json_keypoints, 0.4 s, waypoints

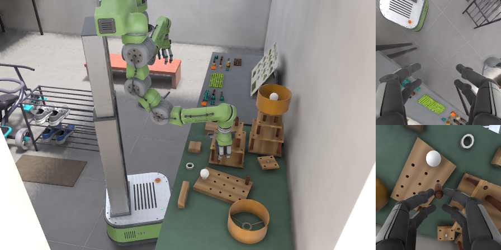R 440 -361 155, 1 -1 -100, 1 100 -1, 16, tips 18 -15 147, 18 17 147, -18 15 146, -18 -12 146. L 266 540 265, 0 0 -100, -37 93 0, 69, tips 18 43 147, 18 -43 147, -18 -43 146, -18 43 147. Base. Camera 48 -1525 1228, 15 79 -59, 98 -18 1
{"right": {"points": [438.7, -360.3, 275.1, 439.4, -378.8, 155.2, 439.7, -343.2, 155.0], "thumb": [18.4, -15.0, 146.7], "index": [18.4, 16.7, 146.7], "middle": [-18.4, 14.6, 145.9], "ring": [-18.4, -12.5, 145.8]}, "left": {"points": [266.7, 540.1, 385.3, 249.8, 581.5, 265.4, 282.9, 498.7, 265.3], "thumb": [18.4, 42.5, 146.6], "index": [18.4, -42.6, 146.6], "middle": [-18.4, -43.1, 146.1], "ring": [-18.4, 42.7, 146.8]}, "base": [0.0, 0.0, 0.000]}

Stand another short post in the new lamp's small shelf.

{"right": {"points": [474.0, -288.7, 360.5, 472.7, -304.6, 240.5, 474.8, -272.0, 240.6], "thumb": [18.4, -13.9, 146.7], "index": [18.4, 14.7, 146.3], "middle": [-18.4, 15.2, 146.0], "ring": [-18.4, -12.2, 145.8]}, "left": {"points": [266.8, 540.7, 385.0, 249.8, 582.3, 265.0, 283.1, 498.9, 265.0], "index": [18.4, -43.0, 145.9], "ring": [-18.4, 42.1, 146.1]}}
